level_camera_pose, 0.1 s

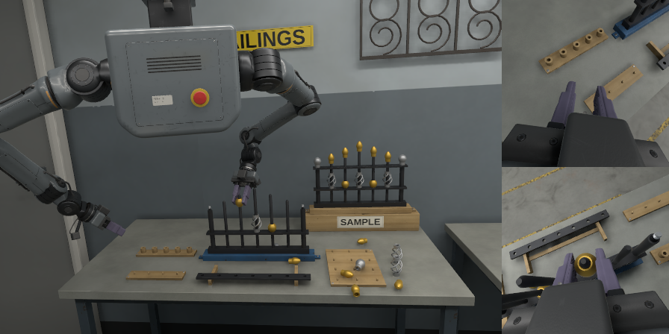R -73 468 1382, -27 70 -66, -93 0 37, 31. L -522 530 1310, 56 70 44, 62 0 -79, 29. Base. Camera 1468, -1 24 97, 100 6 0
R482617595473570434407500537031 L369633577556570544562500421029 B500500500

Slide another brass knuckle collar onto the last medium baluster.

R482629595473570434407499537000
